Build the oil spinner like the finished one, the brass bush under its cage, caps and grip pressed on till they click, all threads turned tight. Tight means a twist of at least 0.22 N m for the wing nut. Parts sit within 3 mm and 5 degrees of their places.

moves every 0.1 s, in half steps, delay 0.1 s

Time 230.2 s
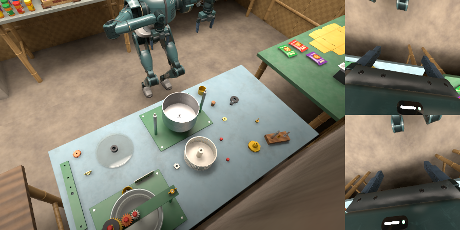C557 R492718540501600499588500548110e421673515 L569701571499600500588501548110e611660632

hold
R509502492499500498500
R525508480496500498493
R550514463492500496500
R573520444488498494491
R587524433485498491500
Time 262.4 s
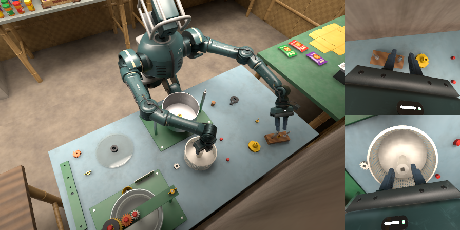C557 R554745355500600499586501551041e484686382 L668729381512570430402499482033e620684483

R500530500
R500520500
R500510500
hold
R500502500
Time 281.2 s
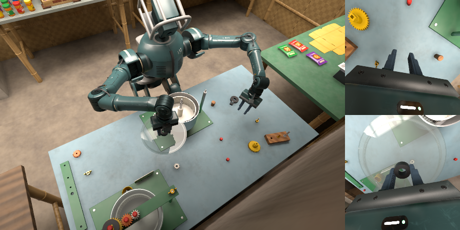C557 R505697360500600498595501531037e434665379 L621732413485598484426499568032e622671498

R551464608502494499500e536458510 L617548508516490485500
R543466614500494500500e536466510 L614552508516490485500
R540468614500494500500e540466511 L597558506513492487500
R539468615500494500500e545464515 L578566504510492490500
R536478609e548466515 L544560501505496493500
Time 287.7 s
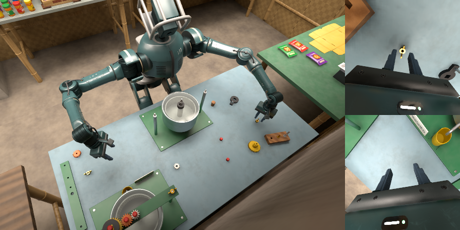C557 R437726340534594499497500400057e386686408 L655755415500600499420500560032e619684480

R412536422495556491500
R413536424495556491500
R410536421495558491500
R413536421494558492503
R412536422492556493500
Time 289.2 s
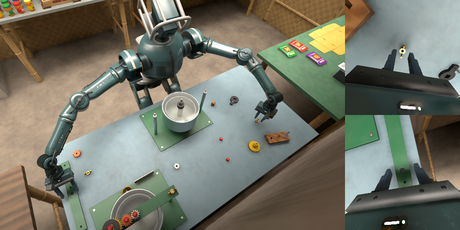C557 R388757300524586456413499451060e399691394 L655755415500600499420500560032e619684480

hold
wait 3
R503512500
R506520498500502500493
R504522499
R502518499500500500500
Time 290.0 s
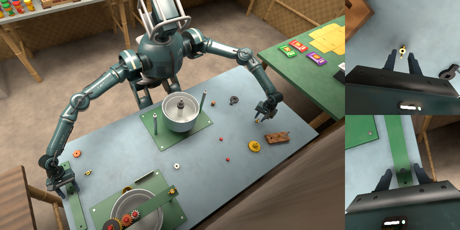C557 R389759300523586456412499452056e399691393 L655755415500600499420500560032e619684480

R500514500
R502508499
hold
R500502500
R500502500502500499460
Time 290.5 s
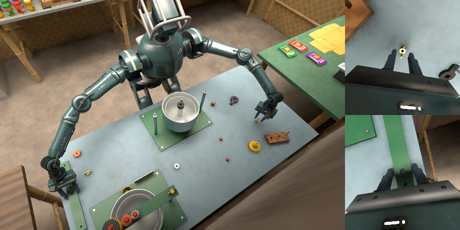C557 R389762300523586456412499452053e401693392 L655755415500600499420500560032e619684480

R500502500502500499460
R500502500500500500460
R503502500500500500460
R501502502500500500490
R501502502500500500490
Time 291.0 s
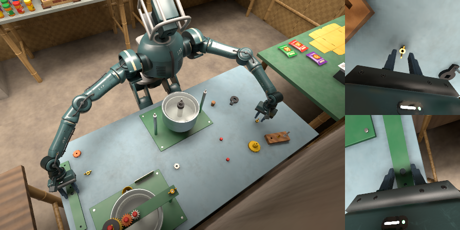C557 R389762300524586456412499452044e401693392 L655755415500600499420500560032e618684480

R500502500501500502490
hold
hold
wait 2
R500480500
R500454500
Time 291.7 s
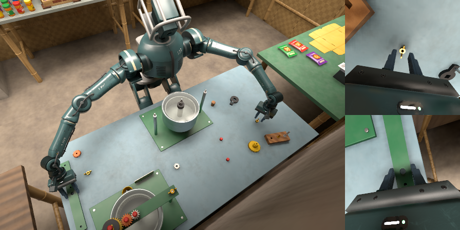C557 R389762300523587456412499452044e401693392 L655755415500600499420500560032e619684480

R502416499499500498500
R503390500
R504376505499498498500
R510376510499496498500
R534388524499490498500
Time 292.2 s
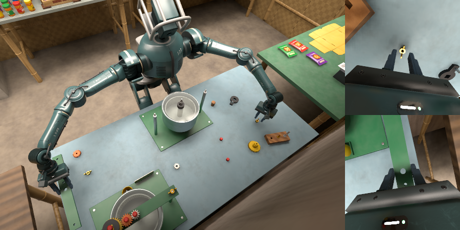C557 R389736301524587457413499451044e395685397 L655755415500600499420500560032e619684480

R559404542499482498500
R579426560497474500500
R593454571499468498500
R601468578499466498500
R604470581499466498500
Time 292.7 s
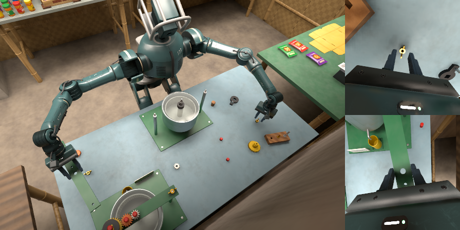C557 R408717315532587462425499434044e386687408 L655755415500600499420500560032e619684480

R604470581502464499500
R604472581502464499500
R604472581502464499500
R601472581502466499500
R604472581500466497500
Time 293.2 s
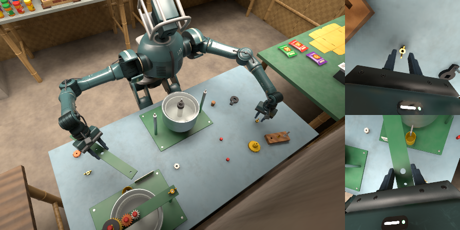C557 R436709337542587474449499414044e382690414 L655755415500600499420500560032e619684480

R604472581500466497500
R603472584502464499500
R602472582502464499500
R598474580502466499500
R599472582502464499500
